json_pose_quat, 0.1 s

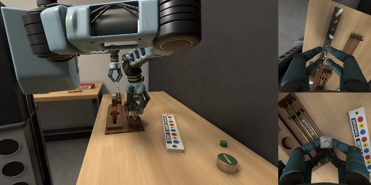R 367 -69 84, 18 14 -97, 65 -76 1, 22, tips 19 -16 130, 19 23 131, -19 6 130, -19 -5 130. L 384 361 150, 0 0 -100, 100 0 0, 10, tips 19 13 131, 19 -13 130, -19 -13 131, -19 13 131. Base. Camera 105 -625 309, 42 87 -25, 90 -43 -1
{"right": {"position": [0.367, -0.069, 0.084], "rotation": [0.035, -0.931, -0.347, -0.111], "gripper": 0.022, "thumb": [0.019, -0.016, 0.130], "index": [0.019, 0.023, 0.131], "middle": [-0.019, 0.006, 0.130], "ring": [-0.019, -0.005, 0.130]}, "left": {"position": [0.384, 0.361, 0.150], "rotation": [0.002, -0.706, -0.708, -0.001], "gripper": 0.010, "thumb": [0.019, 0.013, 0.131], "index": [0.019, -0.013, 0.130], "middle": [-0.019, -0.013, 0.131], "ring": [-0.019, 0.013, 0.131]}, "base": [0.000, 0.000, 0.000]}

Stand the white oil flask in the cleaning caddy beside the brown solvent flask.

{"right": {"position": [0.330, 0.003, 0.084], "rotation": [0.056, -0.871, -0.477, -0.105], "gripper": 0.007, "thumb": [0.019, -0.005, 0.126], "index": [0.019, 0.003, 0.124], "middle": [-0.019, -0.011, 0.121], "ring": [-0.019, 0.012, 0.121]}, "left": {"ring": [-0.019, 0.012, 0.131]}}
